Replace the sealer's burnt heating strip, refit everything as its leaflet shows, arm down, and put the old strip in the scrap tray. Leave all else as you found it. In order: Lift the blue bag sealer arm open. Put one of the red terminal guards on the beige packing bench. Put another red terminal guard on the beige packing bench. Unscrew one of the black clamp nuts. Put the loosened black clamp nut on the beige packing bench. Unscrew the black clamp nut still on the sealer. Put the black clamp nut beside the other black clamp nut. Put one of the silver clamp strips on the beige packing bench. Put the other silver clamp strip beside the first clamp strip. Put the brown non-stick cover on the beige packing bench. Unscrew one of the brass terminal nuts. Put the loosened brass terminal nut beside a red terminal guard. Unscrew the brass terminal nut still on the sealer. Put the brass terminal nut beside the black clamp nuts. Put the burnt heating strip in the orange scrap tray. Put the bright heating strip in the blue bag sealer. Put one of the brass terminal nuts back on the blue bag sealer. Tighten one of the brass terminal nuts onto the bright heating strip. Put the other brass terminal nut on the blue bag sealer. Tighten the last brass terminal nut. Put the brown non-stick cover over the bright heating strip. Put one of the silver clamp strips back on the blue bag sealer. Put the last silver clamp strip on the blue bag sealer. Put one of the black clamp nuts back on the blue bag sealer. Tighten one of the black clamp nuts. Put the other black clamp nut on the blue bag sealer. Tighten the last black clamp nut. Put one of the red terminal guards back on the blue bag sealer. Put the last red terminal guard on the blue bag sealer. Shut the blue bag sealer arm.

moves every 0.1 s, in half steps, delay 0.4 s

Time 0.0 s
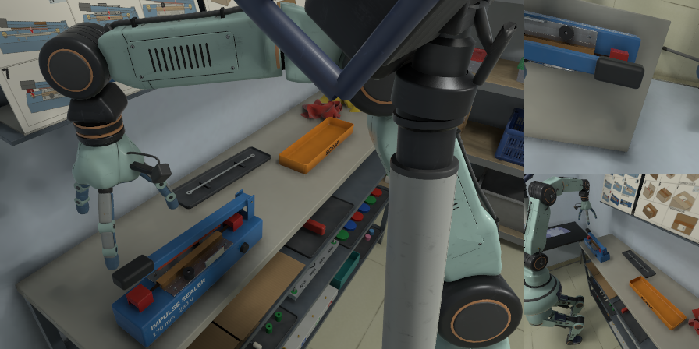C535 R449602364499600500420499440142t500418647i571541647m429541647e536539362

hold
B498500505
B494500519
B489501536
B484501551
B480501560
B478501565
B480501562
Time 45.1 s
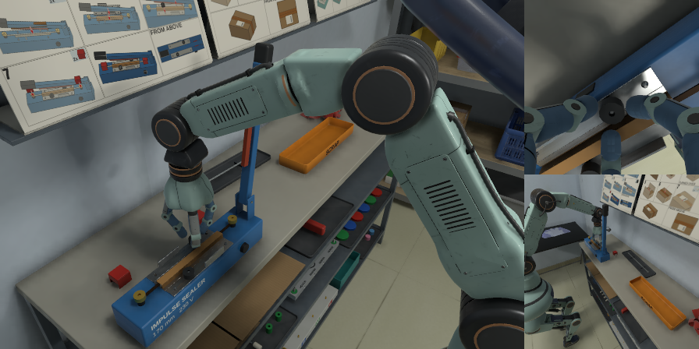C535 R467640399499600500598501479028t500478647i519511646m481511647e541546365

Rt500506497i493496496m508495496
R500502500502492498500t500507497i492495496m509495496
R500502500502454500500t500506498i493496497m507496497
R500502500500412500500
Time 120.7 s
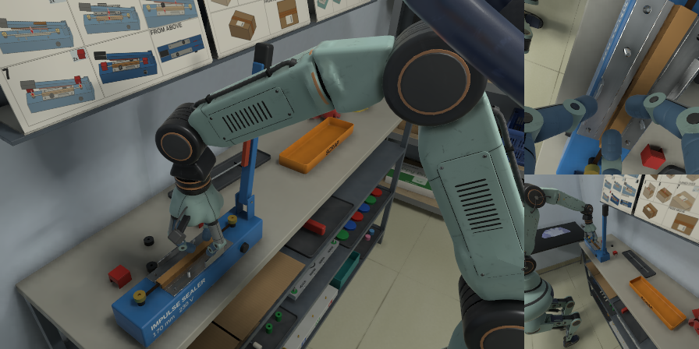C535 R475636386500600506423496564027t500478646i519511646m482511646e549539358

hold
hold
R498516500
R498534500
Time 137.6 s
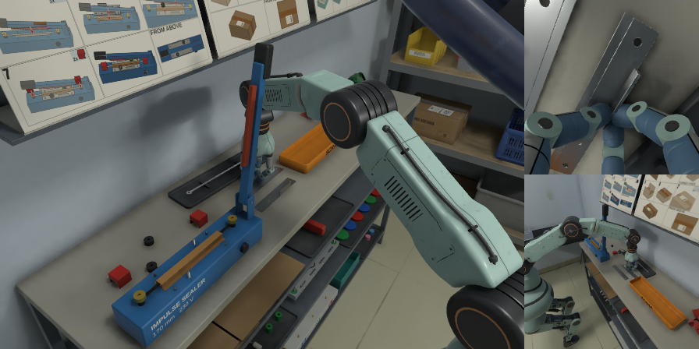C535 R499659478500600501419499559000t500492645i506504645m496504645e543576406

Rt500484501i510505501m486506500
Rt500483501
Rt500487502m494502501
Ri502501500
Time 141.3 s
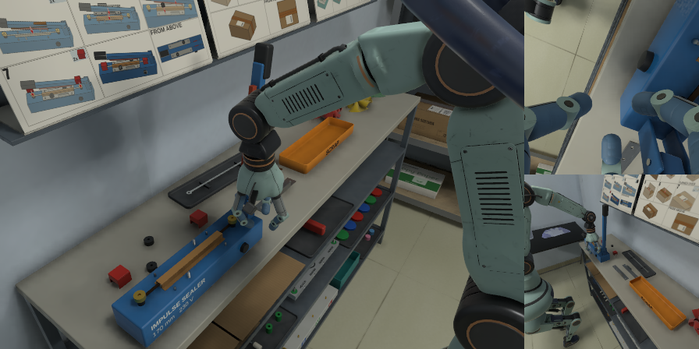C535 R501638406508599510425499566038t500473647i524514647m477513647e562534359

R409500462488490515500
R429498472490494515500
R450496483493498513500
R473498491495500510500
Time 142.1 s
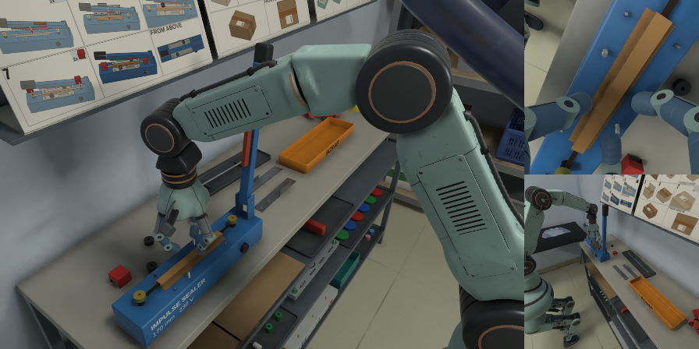C535 R467636388501600501419500559038t500473647i524514647m477513647e543543360

R500532500
R500536500
R500530500
R500516500
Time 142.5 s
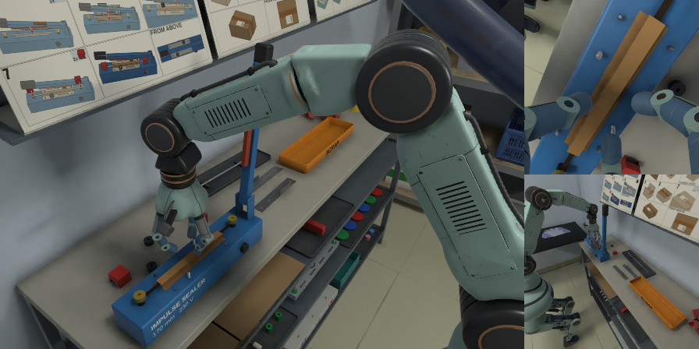C535 R466636388499600501419499559038t500473647i524514647m477513647e543543360

hold
hold
Rt500512500i489494500m510494500
Rt500503499i496498499m504498499
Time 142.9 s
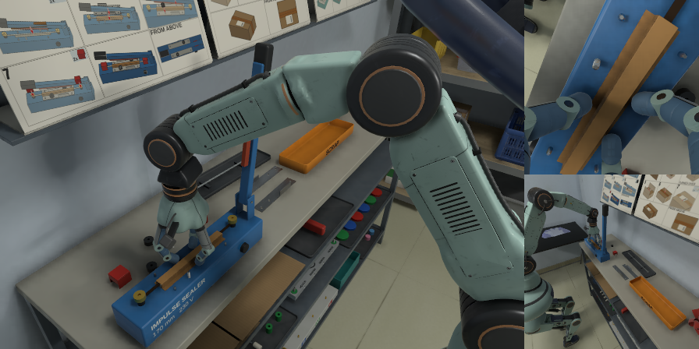C535 R466643388500600500419499559038t500473647i524514647m477513647e541545361

Rt500506498i492495497m508495497
Rt500507497i491494496m510495496
R500496500
R500488500i494496498
R500480500m503496498
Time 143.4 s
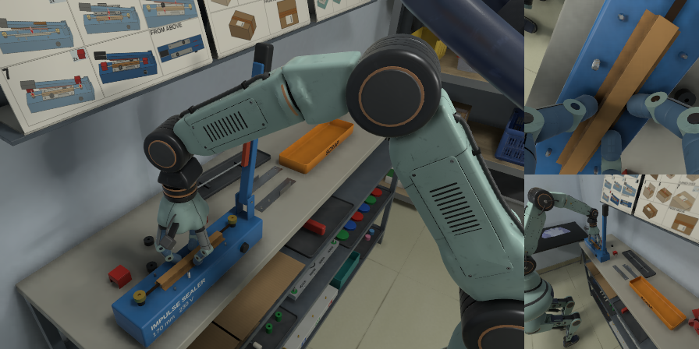C535 R466643388500600501419499559026t500480647i518511647m482510647e541545361

R500476500t500506498
R500480500m501495499
Ri498496499
Ri497497498m503497498
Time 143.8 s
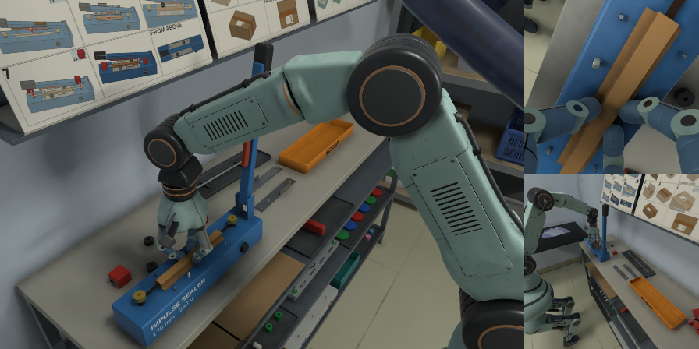C535 R466642388500600501419499559017t500481646i513508645m488509645e541545361

hold
hold
R521494508504502500500
R546488519510504503500
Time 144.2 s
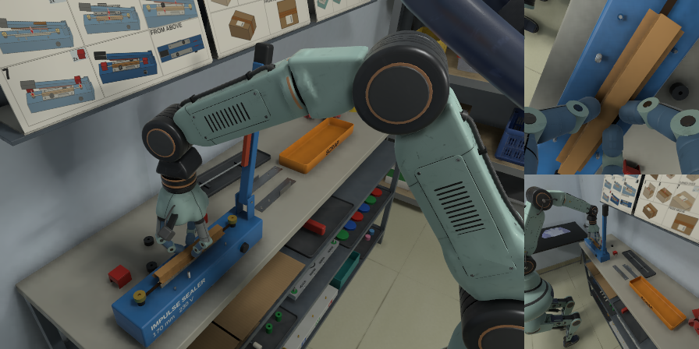C535 R466639388499600501419499559017t500481646i512508645m488508645e542544361

R571492532511506507500
R588498540513508511500
R596504546513508513500
R595508550511508511500
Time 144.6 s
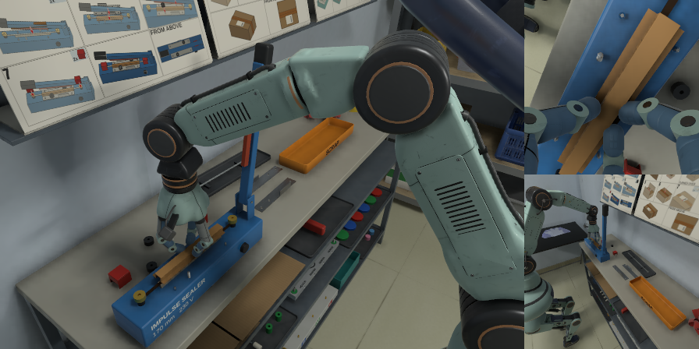C535 R468638389499600502419499559016t500481646i512508644m489509644e544543360

R591512556509508509500
R586516559508506505500
R582518563506504501500
R577522569504502496500
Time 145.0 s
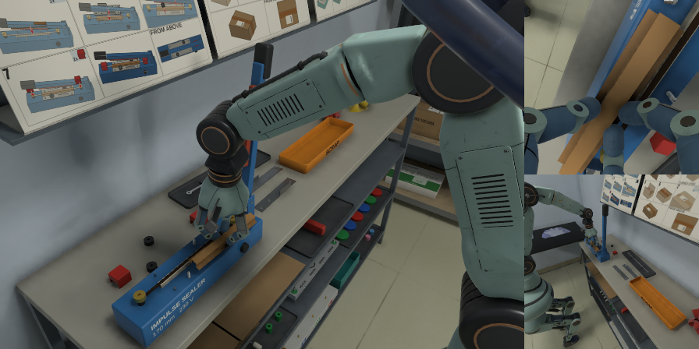C535 R486638397491599511423486563016t500481646i512509644m489509644e560535357

R571526574501500492500
R564530581497498488500
R553534586494494483500
R543536591488490483500
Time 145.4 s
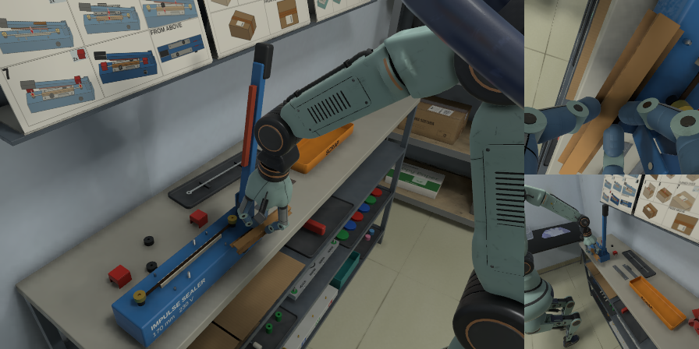C535 R505641410487598517427479565016t500481646i512509644m489509644e569531355

R520538597478484482500
R502538597472480481500
R494534580480488484500
R496526558489498489500
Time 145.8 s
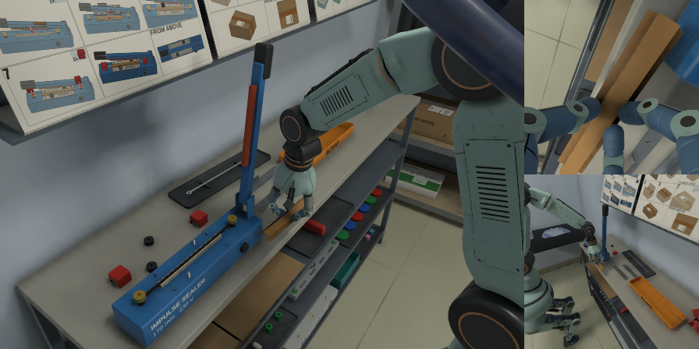C535 R519647427494599514424486564016t500481646i512509644m489509644e565534363

R499524530
R499526510
R498516500
hold
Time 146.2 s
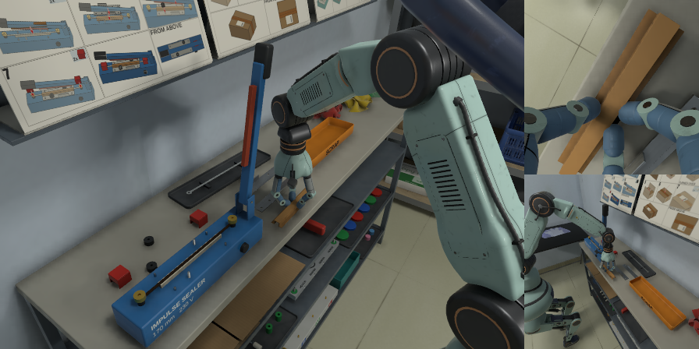C535 R522655446507600497417507555016t500481646i512509644m489509644e555547384

R500502498
hold
Rt500504498i498498499m502497499
Rt500501500i499499500m500499500
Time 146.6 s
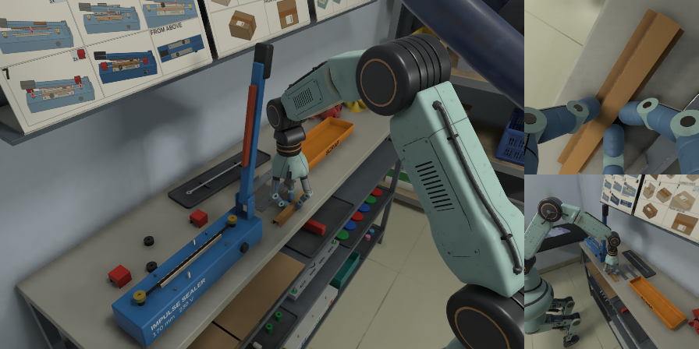C535 R522659450509600495418510556016t500481646i512508644m489509644e552552389

Rt500499500i501500500m499501500
Rt500497500i503501500m497502500
Rt500495500i505503500m495502500
Rt500490500i513506502m488505502
Rt500492500m489505502
Ri510504502m491504502
Ri508503502m493503502
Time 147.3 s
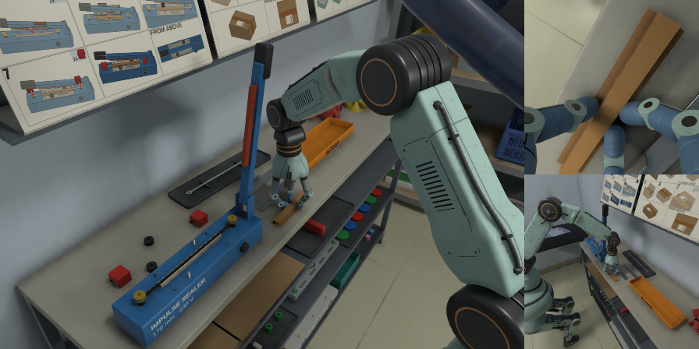C535 R522660450509600496418510556019t500479646i513509644m488510644e552552389

Ri507503502m494502501
R500500500i507503502m494502501
R500488500m494502501
R500476500m498501501
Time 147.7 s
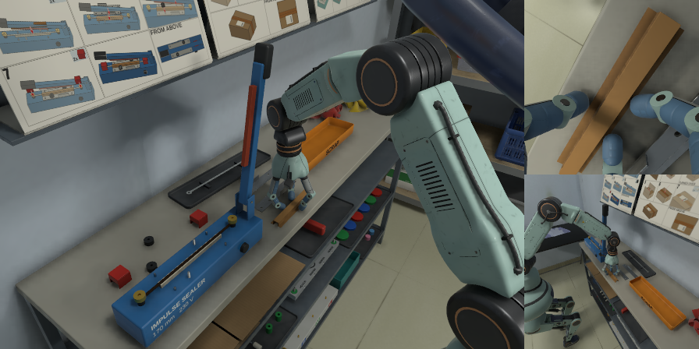C535 R522659450509600496418510556039t500470646i523514645m478514646e552552389

R500480500i499500500m501500500
Ri497499500m503499500
hold
hold
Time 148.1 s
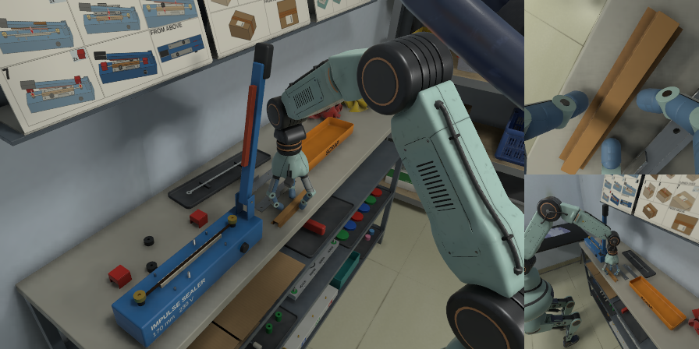C535 R522658450509600496418510556048t500470646i529516647m472516647e553551388

R498488484499510514500t500504501i495497500m505497500
R494474463499522528500i495497500
R492464439505540533500t500505500i495497500m505497500
R493462419509554527500t500502499i498499499m501499499
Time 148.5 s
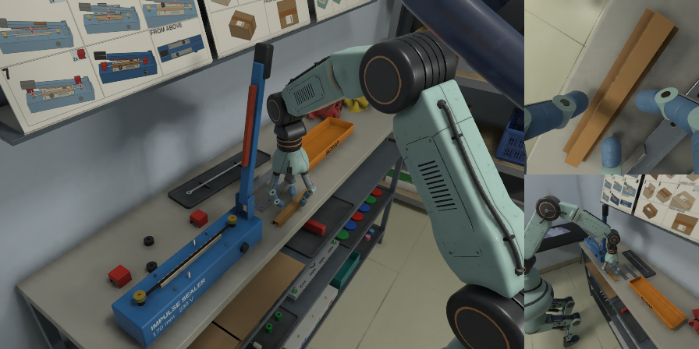C535 R522656450509600496418510556045t500470646i527515647m474515647e553551388

R490462408514558518500t500510496i489493495m511494495
R486464406516554504500t500503500i497499500m502499500
R480466405517544488500t500509497i488493495m512493495
R472468404517538474500t500516493i479488488m520488489
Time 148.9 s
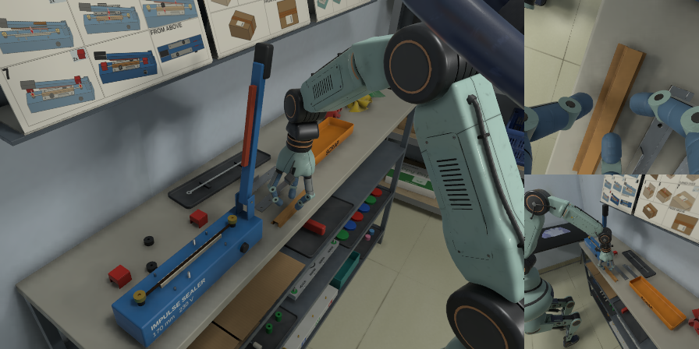C535 R520650440489599498432494573035t500474647i522513647m478512647e559543380

R459468413516540463500t500498501i503502501m497502501
R443470430512550461500m491506505
R424474462505566470500
R409480490498580482500i507504503
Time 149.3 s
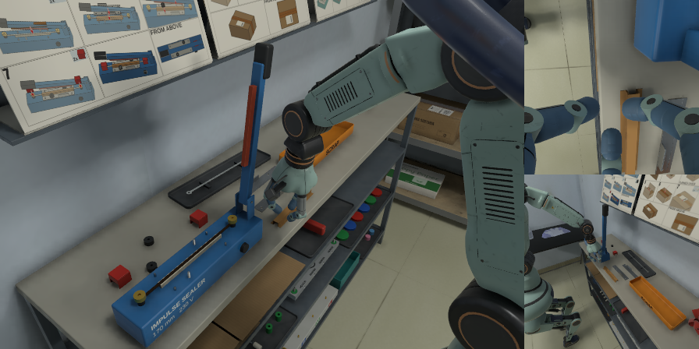C535 R516643420493598516462483591017t500482645i514508644m486508644e568533359

R408488514492586495500
R414496529492582503500m499500500
R434502533496570504500
R455506525498554500500
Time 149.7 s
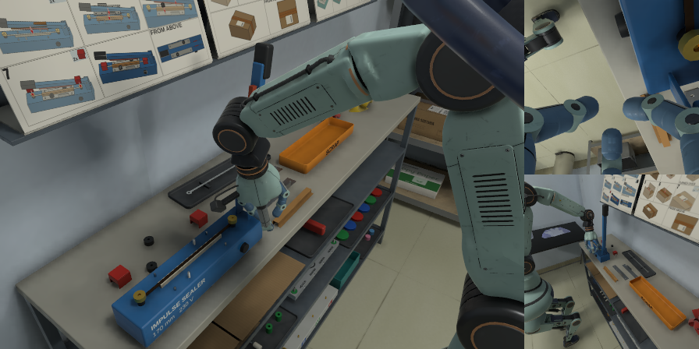C535 R503636408523596518499481598026t500479646i518510646m482511646e559535358

R476504514498532498500
hold
hold
hold
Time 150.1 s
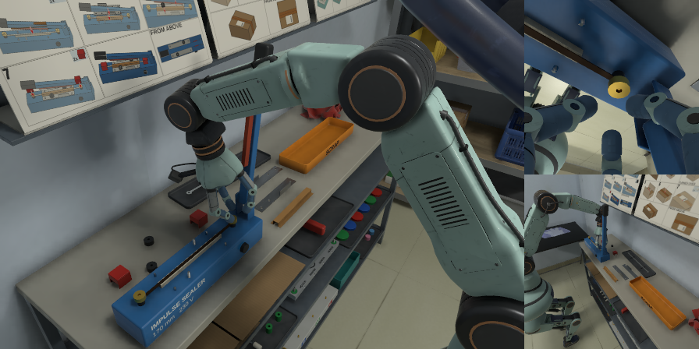C535 R487635412528596500551485584028t500478646i519511647m481511646e541547369

R500516502
R500528504
R500528502
R500522500
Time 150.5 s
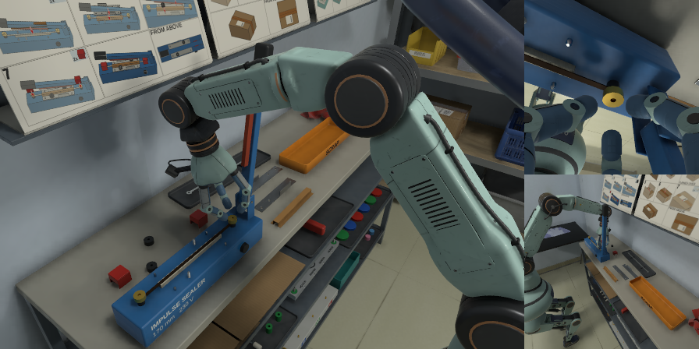C535 R485635413529596497559485580028t500478646i519511647m481511646e538551372

R500514500
R500504500
Rt500499501
hold
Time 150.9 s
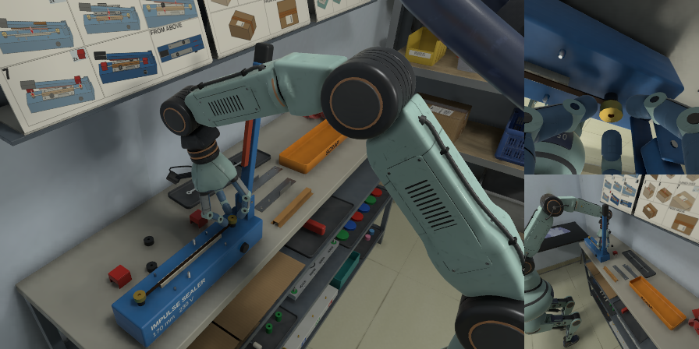C535 R485640414529596496559485580028t500478646i519511647m481511646e537552373

Rt500503501i496498500m504498500
Rt500504501
Ri496497500m504498500
Rt500504500i496497500m504497500
Rt500503499i495497498m505497498
Rt500504498i494497497m507496497
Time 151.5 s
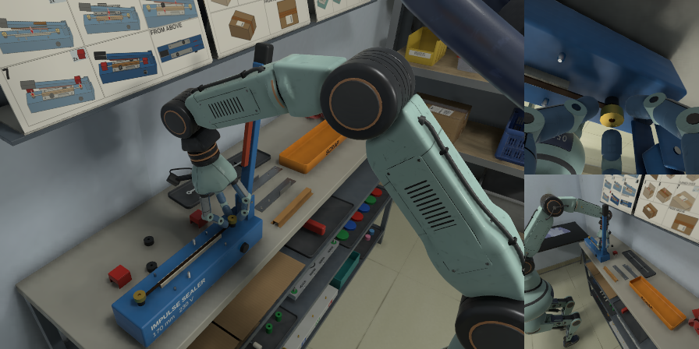C535 R485641414528596496559486580025t500480646i518510647m482510647e537553373

R500502500500494500500t500506498i493496497m508495496
R500502498500460500500
R500502496500424500500t500505498i495497498
R503502494500408500500m509497497
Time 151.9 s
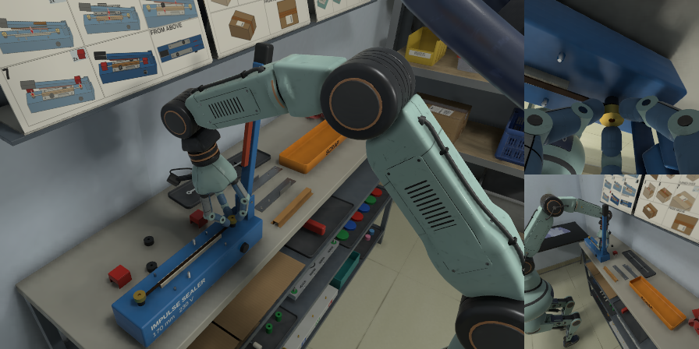C535 R485641414528596496559486580016t500484646i514507646m485509647e537553373

R502502496500404500500
R504502496500402500500
R504502496500404502500
R504502498500404502500
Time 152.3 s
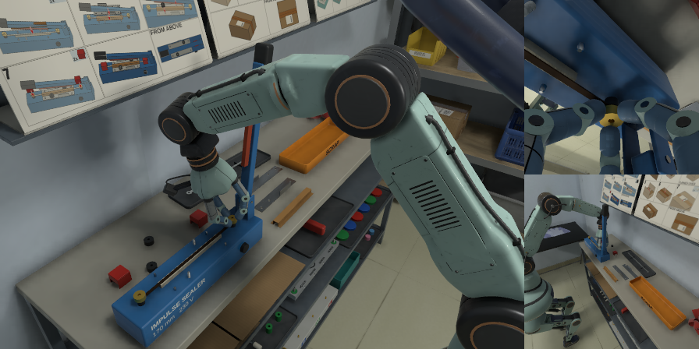C535 R485641413528596507526485596014t500486646i512507646m485507646e538551370

R504502498500404500500
R504502500500404500500
R506502503500404500500
R506504503500406500500
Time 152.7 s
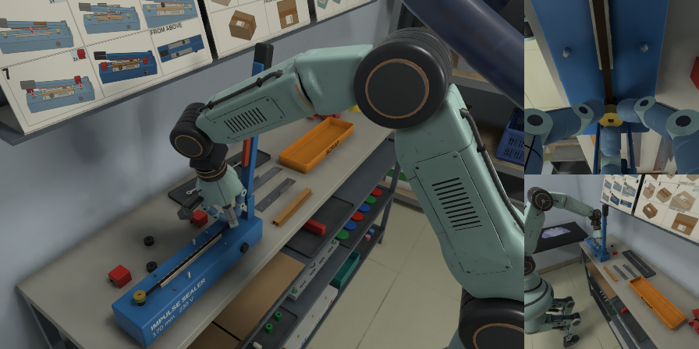C535 R486641413516596524456485588014t500485646i513506646m486508646e544544364

R504504502498406500500
R504504504498404500500t500507497i493497497m508496496
R504504504500412500500
R502502504500444502500
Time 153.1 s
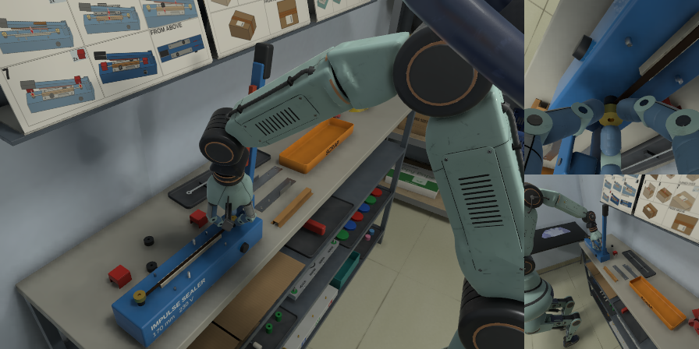C535 R486641413496595530408485537014t500485646i513506646m486507646e554538360

hold
R498504502
Rt500508497i492497496m508496496
Rt500506497i494498497m506497497
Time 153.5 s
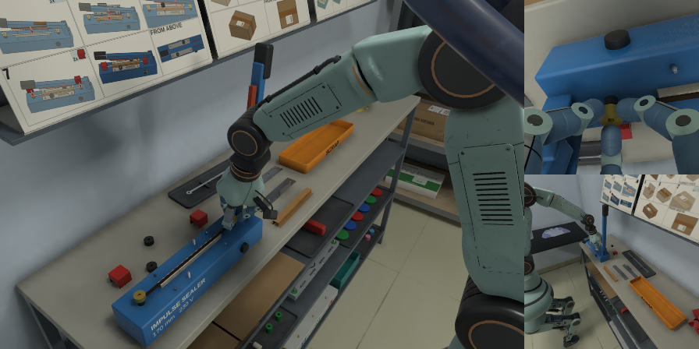C535 R487641413479595522405485474014t500485646i513506646m487507646e560535359

Rt500502499i498499499m502499499
Rt500499500i501501500m499500500
Rt500497500i503502500m497501500
Rt500497500m497502500
hold
R500500500500506500500m499501500
R501492494500540498500
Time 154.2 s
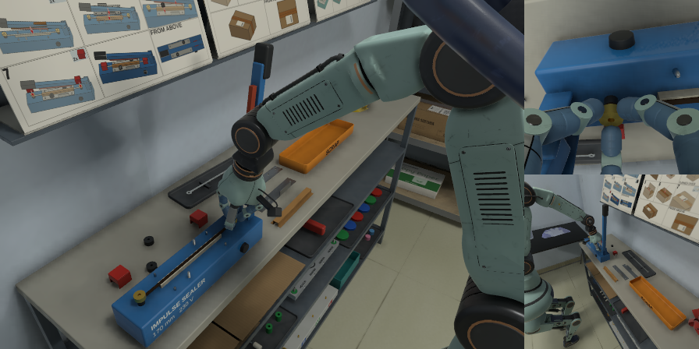C535 R487641413478595521406484470016t500484646i514506646m486508646e561535359

R499486490500576498500i501501500
R495488493500590500500t500499500i501502500
R492496497500594500500
R490500499500596500500i501502501m499500501
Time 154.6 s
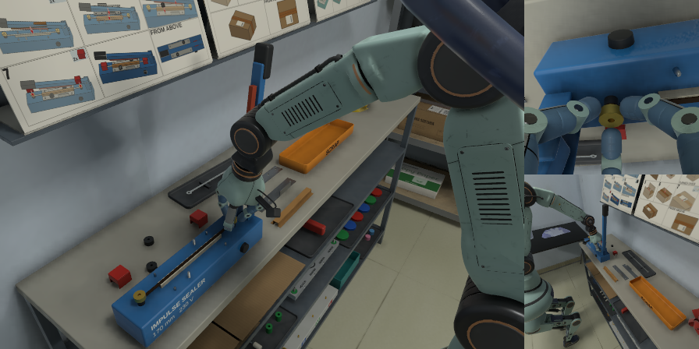C535 R487641413479595522404485476021t500481646i516508646m483510646e561535359

R490500501500596500500
R492500503500594500500
R492500503500596500500
R494500503500596500500
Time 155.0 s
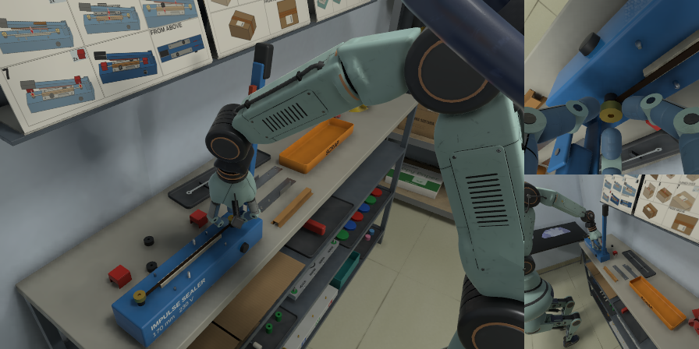C535 R486639412497596529410485541023t500480646i517509646m483510646e556536359

R493502505500594500500
R495502508500594500500
R497502510500594500500
R499500508500594500500
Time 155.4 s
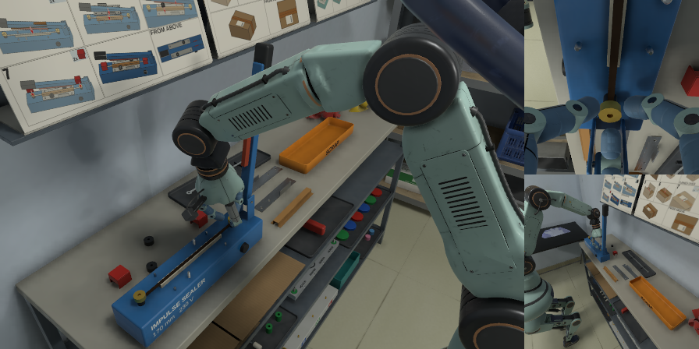C535 R485639412517596523459485590024t500480646i518510647m482510647e546542363

R499502508500594500500
R503508506500594500500
R508514505500588500500
R508512503500554498500
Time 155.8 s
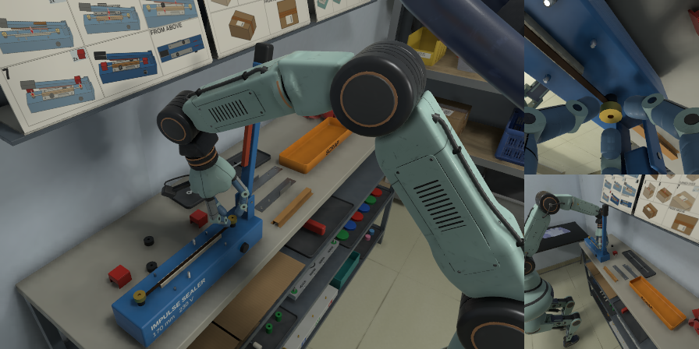C535 R484639413527596506529486595024t500480646i518510647m482510647e539549369

R502504500500518500500
hold
hold
Rt500504500i495497500m505498500
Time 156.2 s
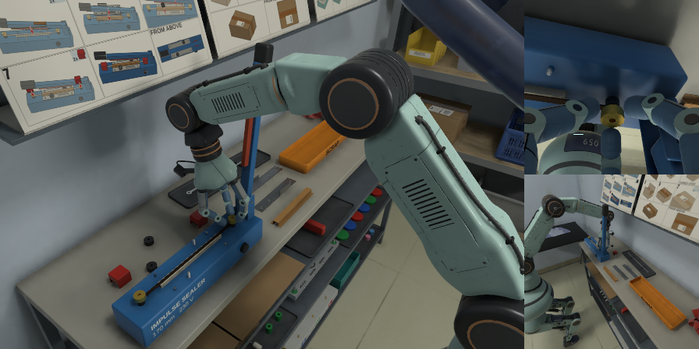C535 R485641414526596488581486557024t500480646i518510647m482510647e537553375

hold
Rt500504501m503499500
Rt500501499i498499498m504498497
R500502502500494500500t500505497i492495495m510494494
R498502500500460500500t500506496i490495494m512494493
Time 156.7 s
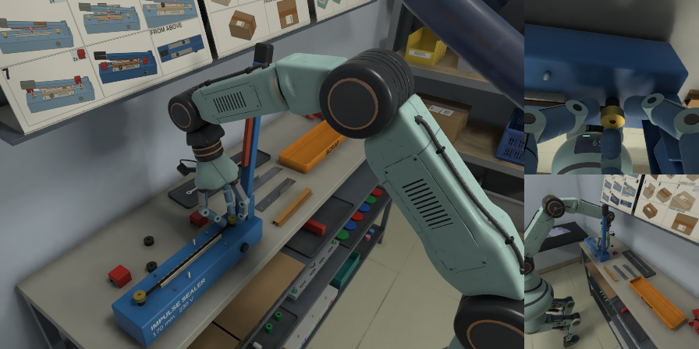C535 R485641414525596487582486555023t500481646i517510647m482510647e537554375

R496500496500424500500t500507496i490494494m513494493
R497500494500408500500t500508496i489493494m516494492
R498500496500406500500t500509495i487492492m518493491
R498500496500404500500t500510495i485490491m520492490
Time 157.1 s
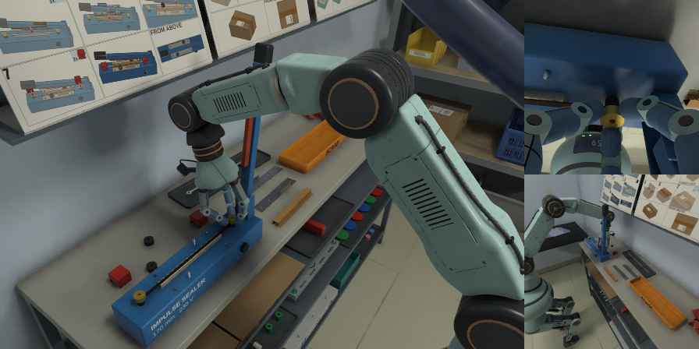C535 R485641414525596488581486556017t500484646i514508646m484508647e537554375

R498500496500404500500t500512494i484490489m521492488
R500500496500406500500m521492489
R502502496500404502500i484490490m517496493
R502502496500404502500t500513493m517496492
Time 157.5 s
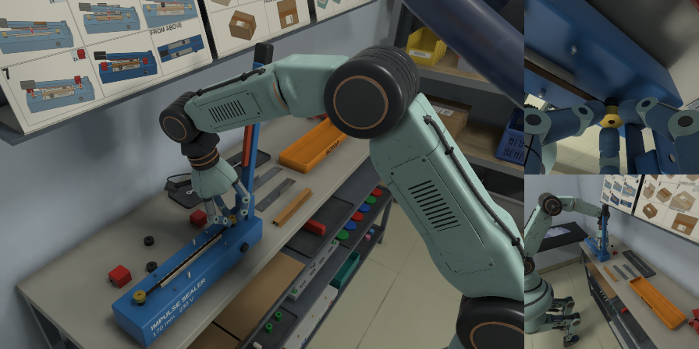C535 R485641413528596505533486593015t500485645i512508645m484507646e538551370

R502502498500404500500
R502504498498404500500i484489489
R504502500498404502500
R504504500498406502500
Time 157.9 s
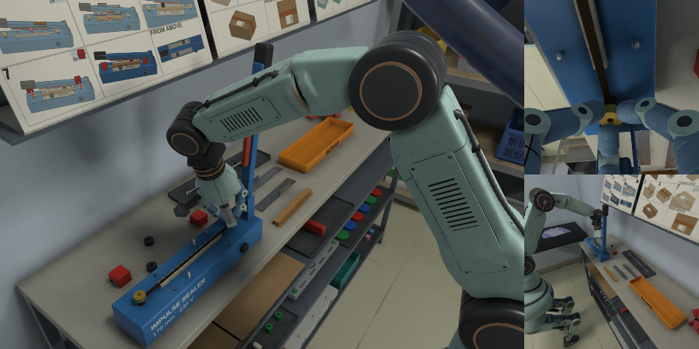C535 R485641413518596523464485592012t500485645i512507645m487504644e544544364

R504504502500406500500
R504504502500404500500t500514493i484489489m515496493
R502504502498412500500
R500504502498444500500
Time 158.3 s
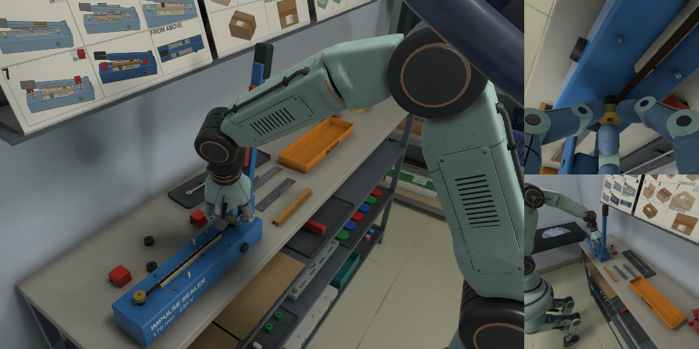C535 R486641413499596529412485545012t500485645i512506645m488504644e553538360

R498504502
hold
hold
Rt500508496i491495495m507498497
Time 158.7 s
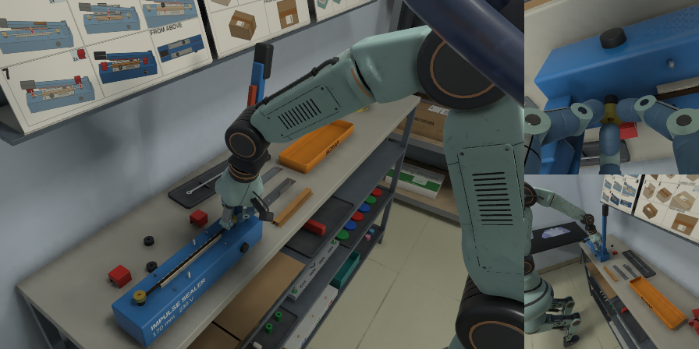C535 R486641413480595523404485478012t500485645i513506645m488505644e560535359

Rt500501500i499500500m500499500
Rt500498500i502501500m498501500
Rt500498500
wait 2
R500498498500522500500m498502501
R501490492498560500500
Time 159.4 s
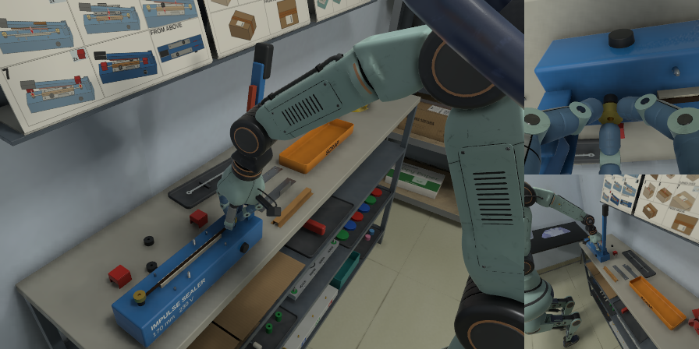C535 R486641413478595521406485470014t500483646i515506646m489505644e561535359

R497488490498586500500
R494494495500594500500i501501500m499501501
R492500499500596498500i501502501m497502502
R490500501500596498500t500499501i502503501m497503502
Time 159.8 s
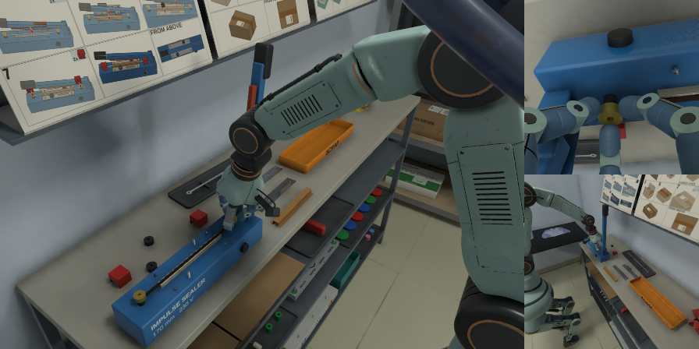C535 R486641413479595522404485476017t500481646i516506645m488506644e560535359

R490500501502594500500m497503502
R492500503502594500500i501502501
R494500503500594500500t500499500
R493500505500594500500
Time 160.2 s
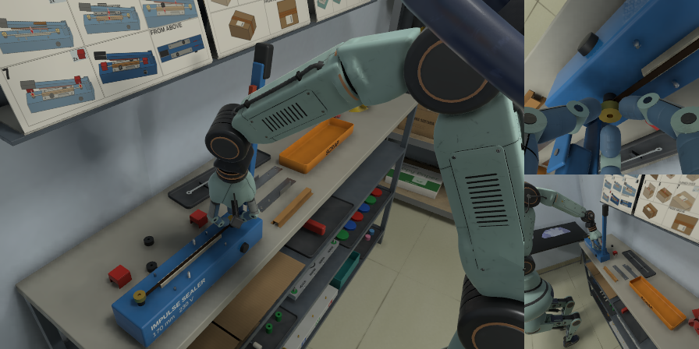C535 R486639412497596529410485541018t500482646i516507645m486507645e555537360

R495500508500596500500m499500500
R495502508500594500500
R497502508500594500500
R499500508500594500500
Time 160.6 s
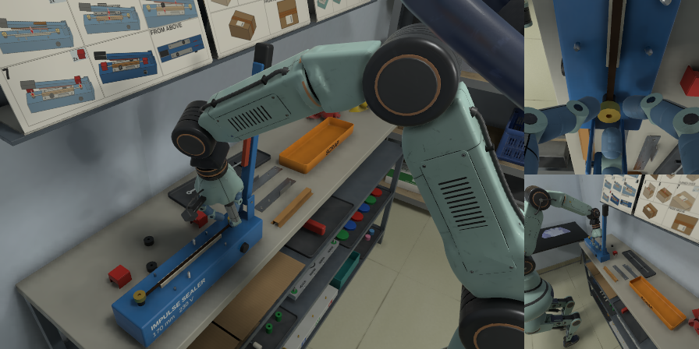C535 R485639412517596524459485590023t500480647i518509647m483510647e545543364

R503504508500594500500
R507512507500594500500
R508514505500572500500
R504508502500534500500
